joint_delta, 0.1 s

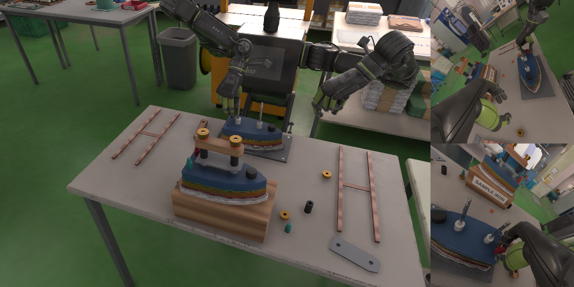R joints 135 21 -114 127 83 -73 114, 397 -45 106, 3 2 -100, 99 -16 3, 7, tips 14 33 124, 24 56 126, 6 54 125, -10 43 56, -22 41 51. L joints 103 57 -69 83 117 -92 -30, 472 268 222, -5 -2 -100, -40 92 0, 29, tips 15 -25 124, 24 -69 125, 6 -69 125, -10 -41 66, -22 -39 59. Torso joints 234. Base. Camera 1228 191 667, -72 -26 -64, -34 94 0

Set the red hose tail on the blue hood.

R492498494507485502512493t502514496i499492497m500495497r500500500l500500500 L500500500500500500500501t500500500i500499500m500499500r500500500l500500500
